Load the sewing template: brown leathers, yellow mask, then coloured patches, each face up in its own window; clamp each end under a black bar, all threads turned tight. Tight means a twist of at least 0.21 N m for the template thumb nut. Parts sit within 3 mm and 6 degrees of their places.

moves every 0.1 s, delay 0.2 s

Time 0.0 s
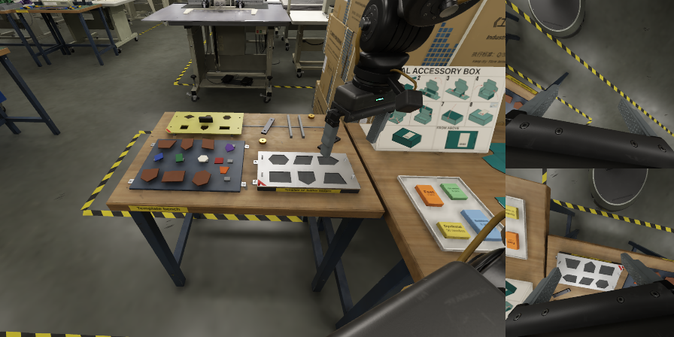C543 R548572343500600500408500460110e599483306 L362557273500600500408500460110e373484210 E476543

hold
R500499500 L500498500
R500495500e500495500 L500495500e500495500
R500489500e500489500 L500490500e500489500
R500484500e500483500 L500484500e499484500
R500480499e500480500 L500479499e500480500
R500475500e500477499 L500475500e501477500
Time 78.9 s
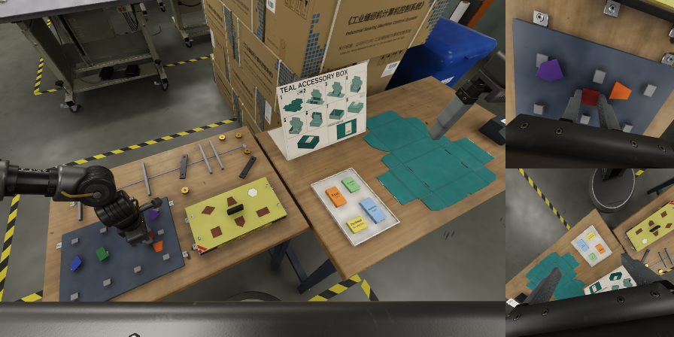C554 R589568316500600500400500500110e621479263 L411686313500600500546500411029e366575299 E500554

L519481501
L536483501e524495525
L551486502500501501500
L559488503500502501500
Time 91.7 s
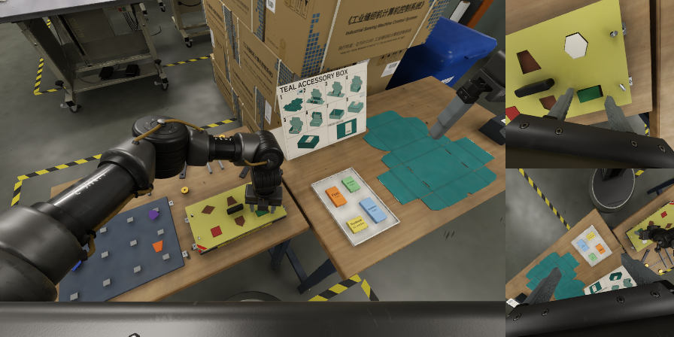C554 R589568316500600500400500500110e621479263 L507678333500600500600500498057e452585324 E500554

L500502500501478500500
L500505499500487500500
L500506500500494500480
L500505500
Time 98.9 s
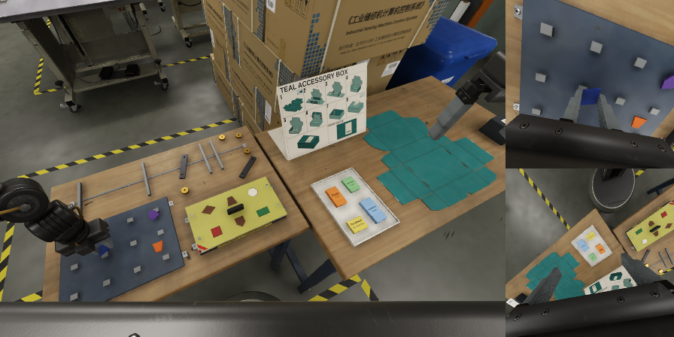C554 R589568316500600500400500500110e621479263 L387677301499600500589501546028e347566272 E500554

L558497526500522499500e538509551
L557497526500521500500e542507550
L557497526500521500500
L558496525500522500500
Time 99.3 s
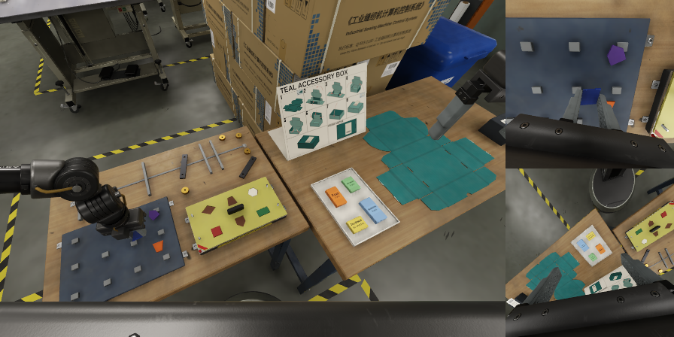C554 R589568316500600500400500500110e621479263 L410676312500600500599500517028e360570294 E500554

L558496526500522500500
L556497525500522500500
L557498525500522500500
L557500525500521500500e556500529
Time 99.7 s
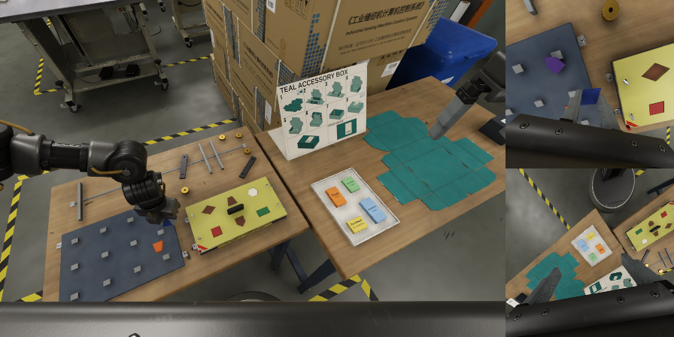C554 R589568316500600500400500500110e621479263 L433674322499600500599501487028e379573312 E500554

L552504523500520500500e554502523
L543509520500517500500e546504516
L527513512500512499500
L512514505500507499500
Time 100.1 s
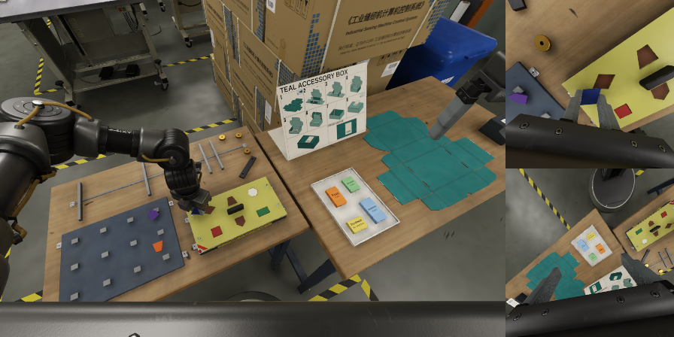C554 R589568316500600500400500500110e621479263 L454675332499600500591501459028e401573323 E500554

L501509501
L498504500
hold
hold
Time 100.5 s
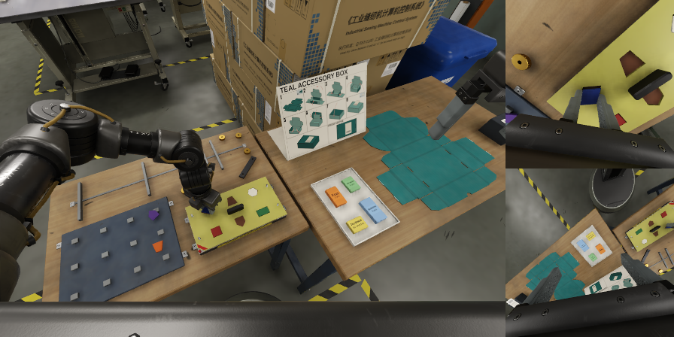C554 R589568316500600500400500500110e621479263 L459679334500600500587500451028e410576325 E500554

hold
L500503500
L500505500500500500510
L500504500500500500509
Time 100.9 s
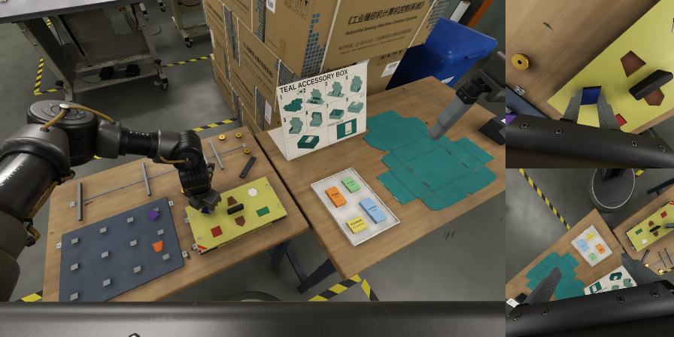C554 R589568316500600500400500500110e621479263 L459680334500600500587500451028e409576325 E500554

hold
L501501500
hold
hold
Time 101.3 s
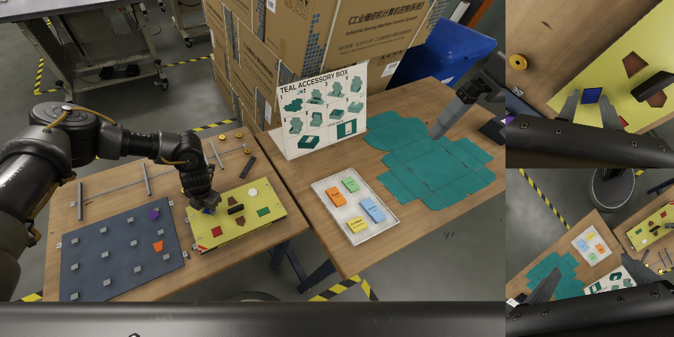C554 R589568316500600500400500500110e621479263 L459681335500600500587500451037e410577325 E500554

hold
L500494500
L499487499500502500500
L490480493501507500500
L480479483500512500500
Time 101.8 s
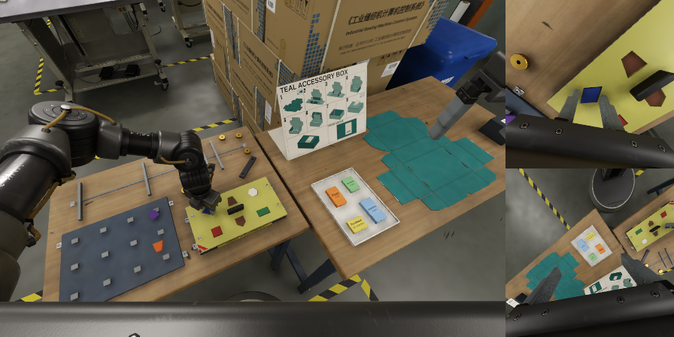C554 R589568316500600500400500500110e621479263 L459679334500600500587500451037e410577325 E500554

L467485474500516500500
L458494466500519500500
L454499464500520500500
L454501463499521500500
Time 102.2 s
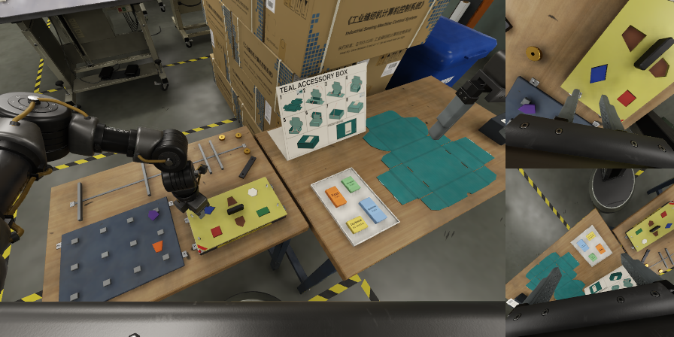C554 R589568316500600500400500500110e620479263 L450673327500600500577500436037e400571324 E500554

L455502464499521500500e456496475
L457503464500520500500e460497473
L462505469500518500500
L470509475500515500500
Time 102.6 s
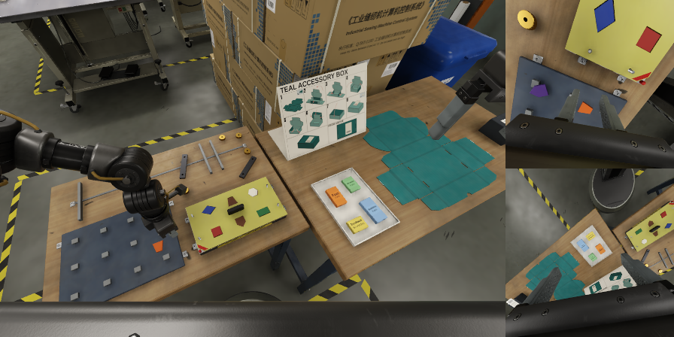C554 R589568316500600500400500500110e621479263 L432673312500600500555500417037e383570315 E500554

L482513486500509501500
L493514495500504501500
L500509501
hold
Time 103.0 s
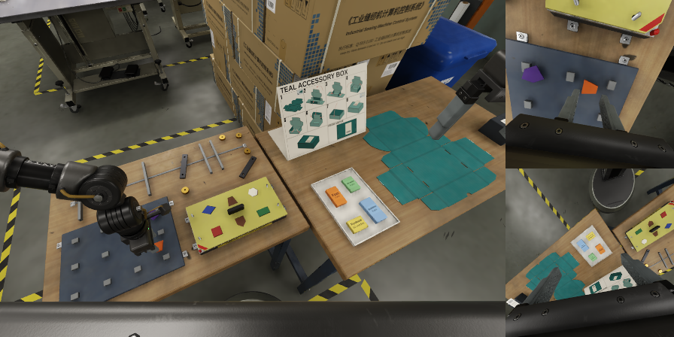C554 R589568316500600500400500500110e621479263 L421677304499600501540501408037e371571306 E500554

hold
hold
hold
L500508499
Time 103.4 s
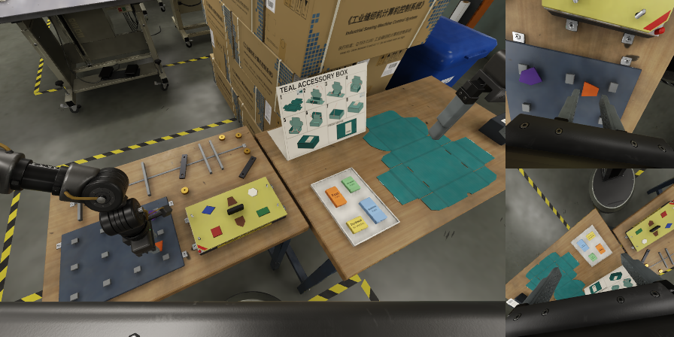C554 R589568316500600500400500500110e621479263 L421679304499600501540501408037e371572305 E500554

L501515499499500499500
L501519499e502516495
L501516500e499517492
L500510500e498513493
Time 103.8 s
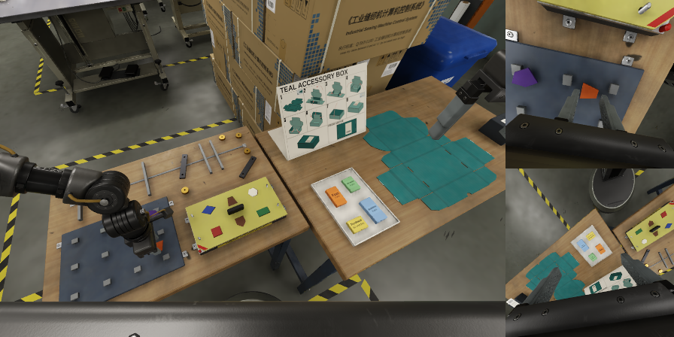C554 R589568316500600500400500500110e621479263 L422682304500600500540500408037e372574305 E500554

hold
hold
L500499501500500500489
hold
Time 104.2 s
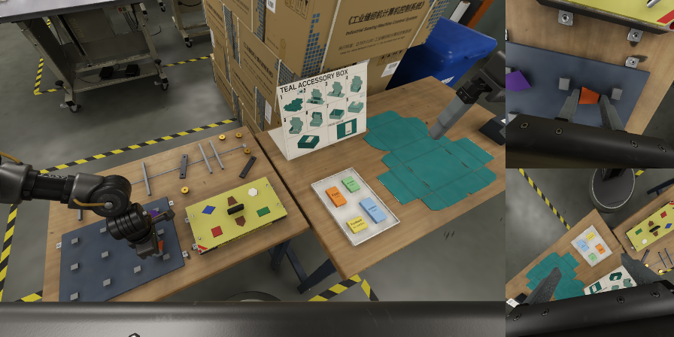C554 R589568316500600500400500500110e621479263 L422686304500600500540500408037e371579303 E500554

L500500500
hold
hold
hold
L500492500500499500500
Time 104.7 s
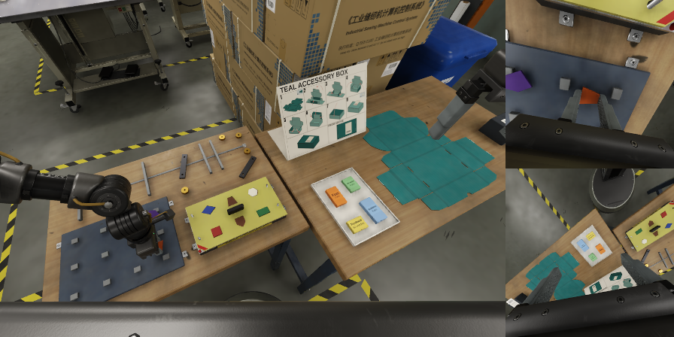C554 R589568316500600500400500500110e621479263 L422686304500600500540500408031e371579303 E500554

L501485501500496500500
L506483504501487500500
L511487507500478500500
L517490511500470500500
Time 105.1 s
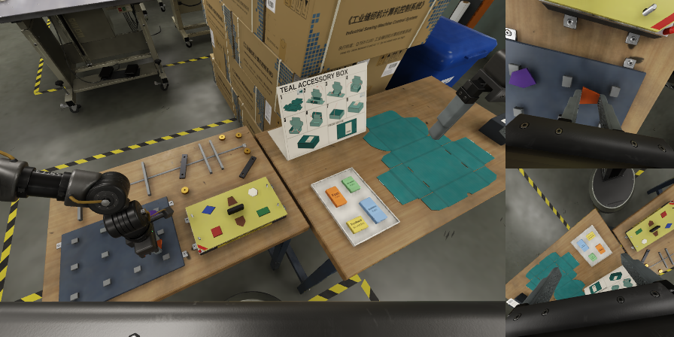C554 R589568316500600500400500500110e621479263 L422682304500600500543500410031e371577303 E500554

L521492515500466500500
L523493516500465501500
L524493516500466501500
L523493515500465500500e524498517
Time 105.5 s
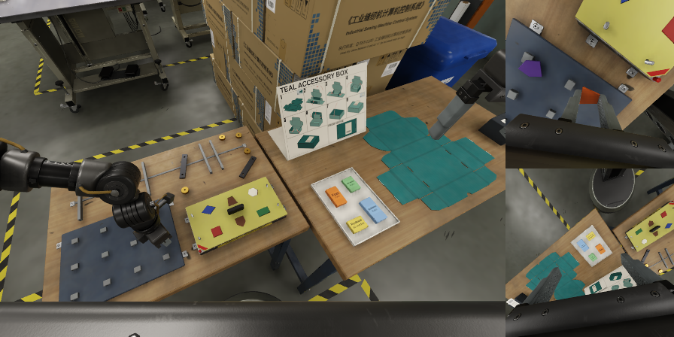C554 R589568316500600500400500500110e621479263 L429678309500600500576500436031e375576307 E500554

L523493515500465500500e521498515
L523493516500465500500e521500513
L524494516500465500500e521502512
L524495516500465500500e521501512
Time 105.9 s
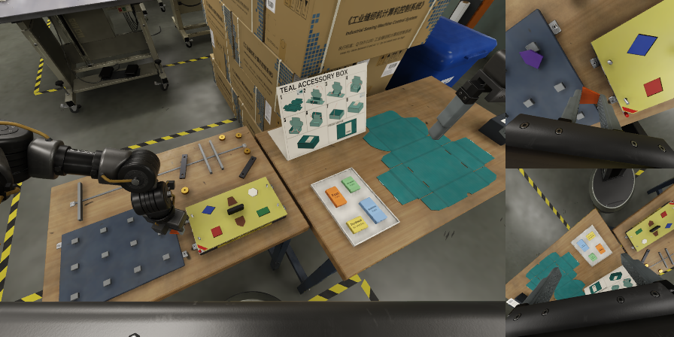C554 R589568316500600500400500500110e621479263 L438675315500600500598500478031e384576314 E500554

L524496517501464500500
L523497516501465500500
L524497516500465500500
L524498516500465500500
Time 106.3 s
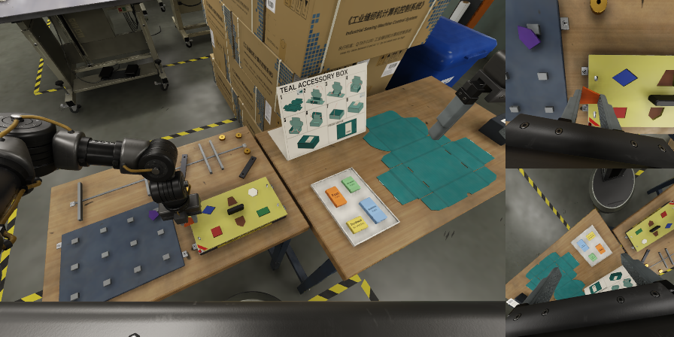C554 R589568316500600500400500500110e621479263 L448673322500600500596500527031e392577318 E500554

L524498516500465500500e524502509
L524498516500464500500e526495511
L524498517500465500500e526493511
L524498517501465500500
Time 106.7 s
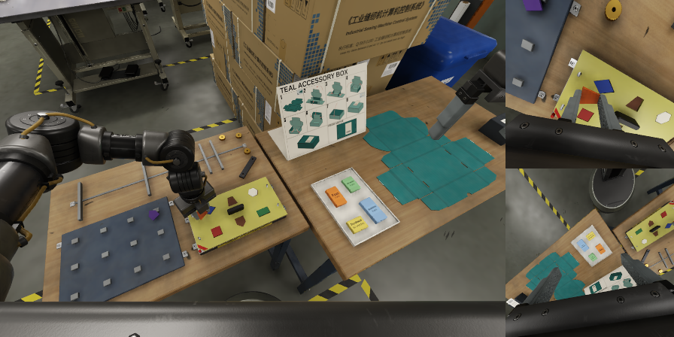C554 R589568316500600500400500500110e621479263 L458673328500600500572500569031e402579322 E500554

L524498516501465500500
L524498516500464500500e526497507
L523500516500465500500e527495507
L523503516500465500500
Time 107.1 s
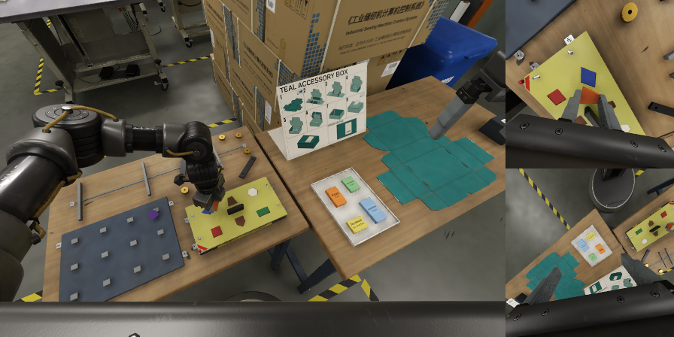C554 R589568316500600500400500500110e621479263 L467672335500600500531500595031e412578325 E500554

L522507514500466500500
L518511512500468500500
L513514509501472500500
L507514505501480500500
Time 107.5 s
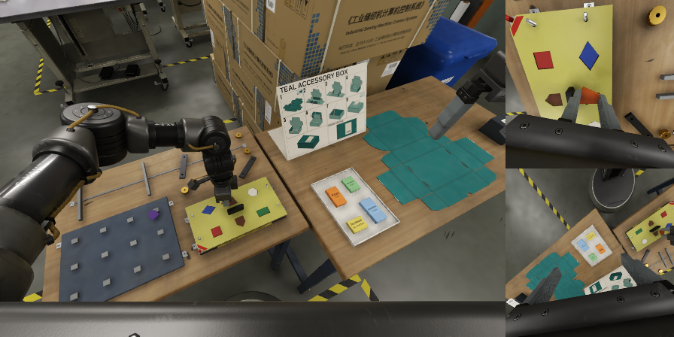C554 R589568316500600500400500500110e621479263 L476674341500600499483501598031e422579327 E500554

L503513502501488500500
L500508501
hold
hold
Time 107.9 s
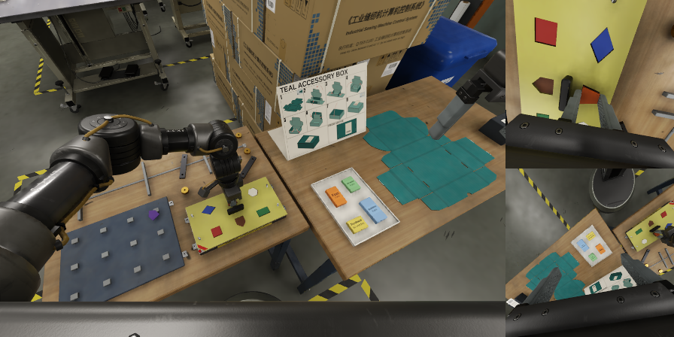C554 R589568316500600500400500500110e621479263 L479679343499600500458500591031e428584326 E500554

hold
L500503500
L501505501500500499510
L501505501500500499509
hold
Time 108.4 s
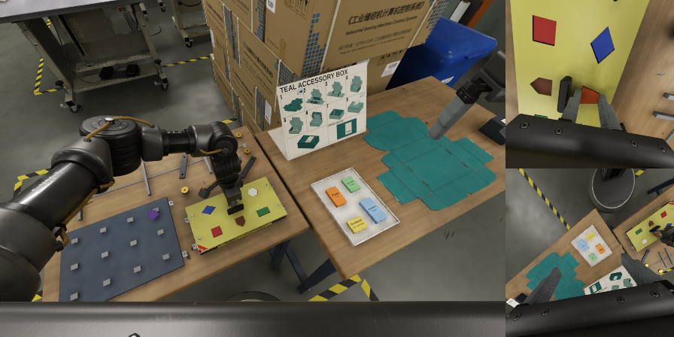C554 R589568316500600500400500500110e621479263 L479680343499600500458500591031e428585325 E500554

hold
hold
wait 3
L500492500500499500500
L498483500501497501500e496488504
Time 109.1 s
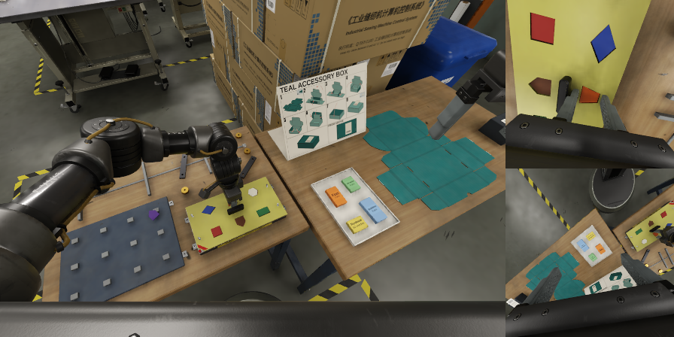C554 R589568316500600500400500500110e621479263 L479681344500600500458500591040e428586325 E500554

L487474498503488501500e484479506
L472474494505480502503e473473506
L455482491506473502500e462473503
L443493489507470502504e454483496
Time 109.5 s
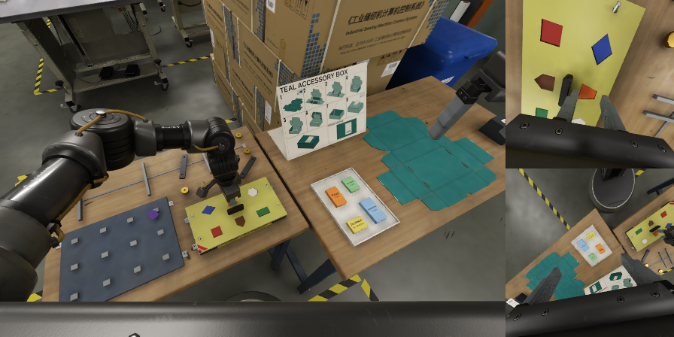C554 R589568316500600500400500500110e620479263 L476674343499600503449497586040e425582326 E500554

L436500488507469501500e448495488
L436502487508470501500e446501483
L437503487508470500500e447503479
L438503487509470499504e447502475
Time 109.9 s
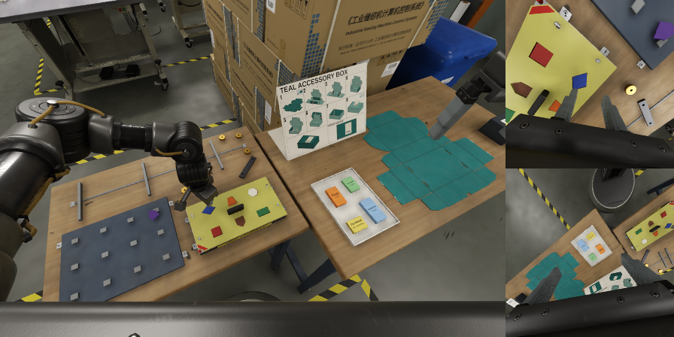C554 R589568316500600500400500500110e621479263 L454671339494599511419488558044e407575325 E500554

L438502488509470499500
L438502488510470498500
L444504489509473498500
L452507491509476498500
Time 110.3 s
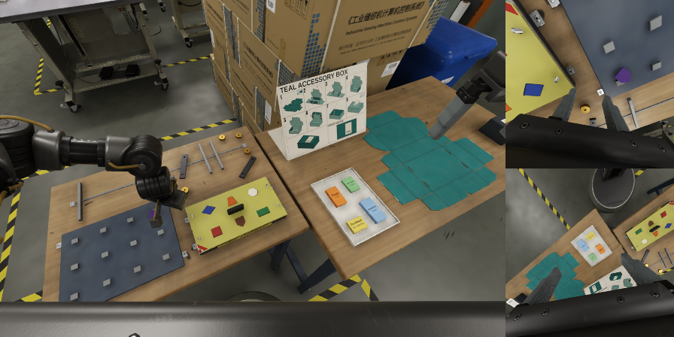C554 R589568316500600500400500500110e621479263 L429672334488597520403485518048e386575315 E500554

L470511496506484498500
L487514500
L498511502501498500500
hold
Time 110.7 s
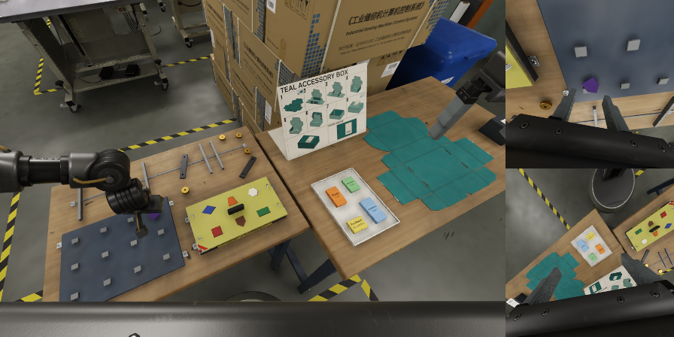C554 R589568316500600500400500500110e621479263 L413675331485595526401488488048e371577303 E500554

L501500501
hold
hold
L500508499501502499500e497503496
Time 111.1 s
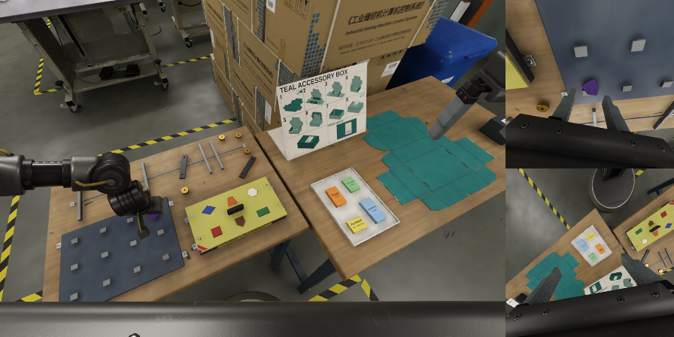C554 R589568316500600500400500500110e621479263 L412677331484595526402487487048e370579302 E500554

L499516499502502498500e494506492
L497519500502502498500
L498515503
L499510502
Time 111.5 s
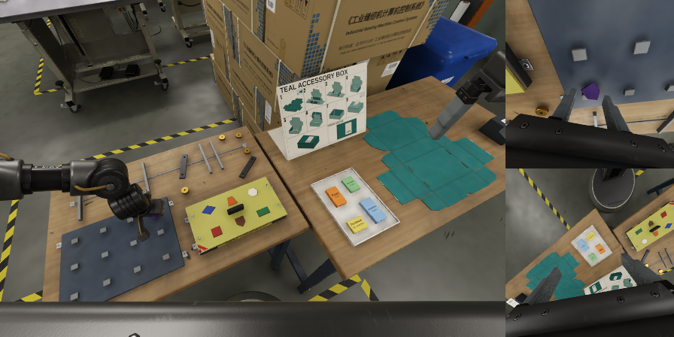C554 R589568316500600500400500500110e621479263 L412681331486595528401489489048e369580300 E500554

hold
hold
L500499500501500500483
hold
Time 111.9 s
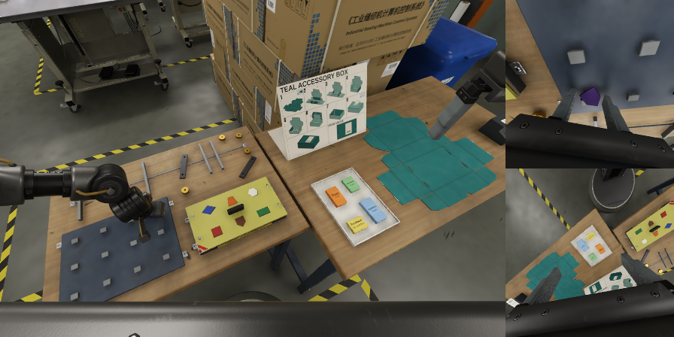C554 R589568316500600500400500500110e621479263 L411684332487595529401490490048e369582299 E500554

L500500500
hold
hold
hold
